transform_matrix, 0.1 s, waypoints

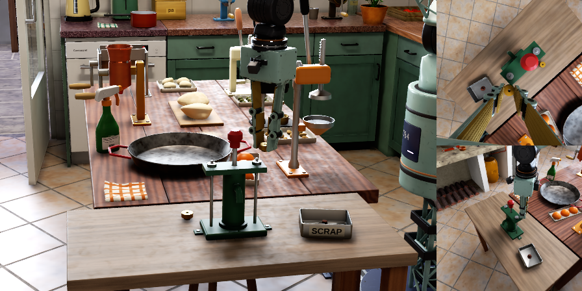R 735 408 997, 0 -1 -100, 63 -78 0, 29. Camera 1190 2127 1562, -18 -93 -31, -98 18 1
matrix: 0.776 0.631 0.000 0.735 0.631 -0.776 -0.006 0.408 -0.004 0.004 -1.000 0.997; gripper: 0.029

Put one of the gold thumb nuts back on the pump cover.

matrix: 0.731 0.682 0.002 0.750 0.682 -0.731 0.004 0.423 0.004 -0.001 -1.000 1.001; gripper: 0.018
